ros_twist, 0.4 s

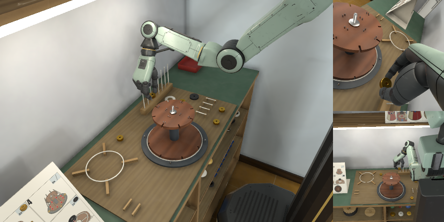R 639 130 157, -6 -14 -99, -1 99 -14, 11, tips 20 36 148, 21 78 150, 8 54 76, -13 52 68. Base. Camera 105 840 779, 42 -65 -63, -86 -51 -5

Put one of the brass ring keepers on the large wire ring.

twist: {linear: {x: -0.047, y: 0.197, z: -0.097}, angular: {x: 0.00, y: -0.02, z: 0.44}}
gripper: {position: 0.000}
thumb: {thumb_x: 0.000, thumb_y: 0.000, thumb_z: 0.000}
index: {index_x: 0.000, index_y: 0.000, index_z: 0.000}
middle: {middle_x: 0.000, middle_y: 0.000, middle_z: 0.000}
ring: {ring_x: 0.000, ring_y: 0.000, ring_z: 0.000}
cmd_vel: {linear: {x: 0.000, y: 0.000}, angular: {z: 0.000}}
